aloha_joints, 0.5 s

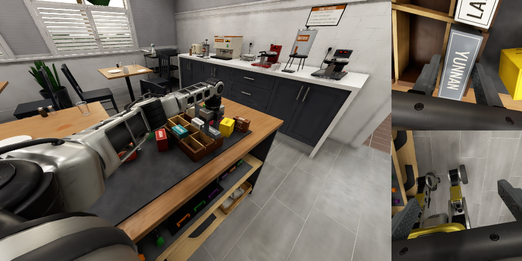R joints 119 55 -88 130 -61 98 -102, 291 -179 266, 0 0 -100, 0 -100 0, 110. L joints 77 29 -67 45 71 -93 87, 598 308 82, 0 0 -100, 97 -26 0, 44. Torso joints 440. Base. Head 35 35. Camera 111 51 470, 66 47 -58, 58 -81 0
[1.345, 0.513, -1.171, 0.777, 1.231, -1.627, 1.523, 0.40, 2.073, 0.953, -1.542, 2.274, -1.061, 1.707, -1.780, 1.00, 0.440, 0.000, 0.000, 0.000, 0.618, 0.619]

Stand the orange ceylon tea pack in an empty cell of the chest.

[1.399, 0.564, -1.194, 0.853, 1.277, -1.684, 1.552, 0.40, 2.073, 0.953, -1.542, 2.275, -1.061, 1.707, -1.778, 1.00, 0.440, 0.000, 0.000, 0.000, 0.618, 0.619]
